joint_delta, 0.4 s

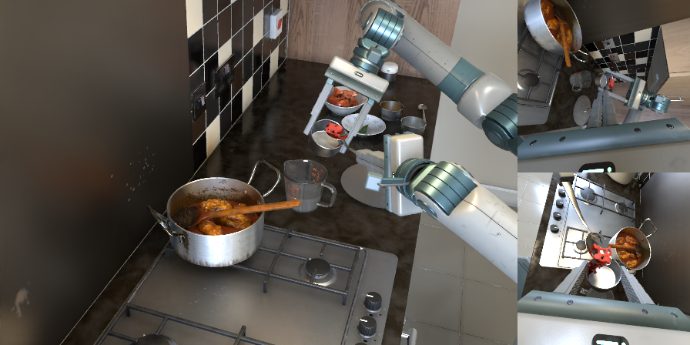R joints 148 70 -117 127 -81 77 11, 525 -346 264, 54 13 -83, 63 -72 30, 76. L joints 99 23 -79 95 -44 41 52, 553 -174 322, -15 -93 -34, -5 -33 94, 1. Torso joints 656. Camera 1140 540 881, -38 -74 -55, -90 44 2

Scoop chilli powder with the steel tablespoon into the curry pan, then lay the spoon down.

R499509498502490499506490 L502498490492488486505499
